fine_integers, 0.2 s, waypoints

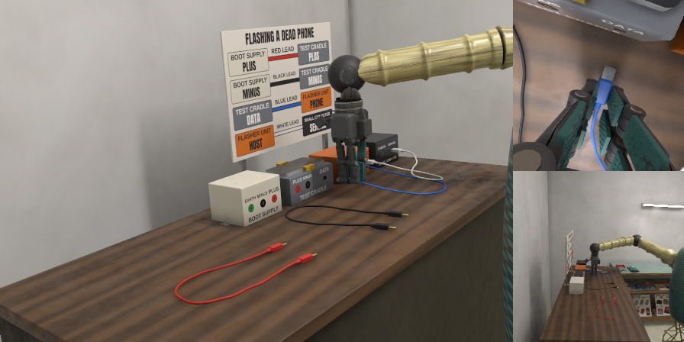R 747 -344 52, -1 0 -100, 10 -99 0, 14. Base. Camera -106 685 400, 74 -63 -24, -67 -74 -8
74662,-34400,5230,31341,1641,-160,1384,0,0,0

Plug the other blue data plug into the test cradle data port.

75821,-34195,5282,31342,1657,-160,2,9,0,5
